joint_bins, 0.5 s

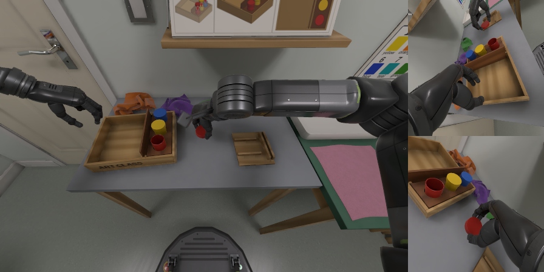R joints 107 28 -92 116 -117 71 -115, 475 6 103, 0 0 -100, 87 49 0, 43, tips 14 17 124, 24 75 125, 6 75 125, -10 42 56, -22 42 51. L joints 96 76 -73 92 117 -79 -49, 478 374 141, 0 0 -100, -42 91 0, 35, tips 15 -22 124, 24 -71 125, 6 -72 125, -10 -40 66, -22 -39 59. Torso joints 177. Base. Head 0 42. Camera 161 2 471, 62 0 -79, 0 -100 0

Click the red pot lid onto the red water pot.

131 94 132 109 146 110 93 74 128 128 128 128 128 128 128 128 128 128 128 128 128 128 128 128 128 128 128 128 128 128 93 128 128 128 128 128 128 128 128 128 128 128 128 128 128 128 128 128 128 128 128 128
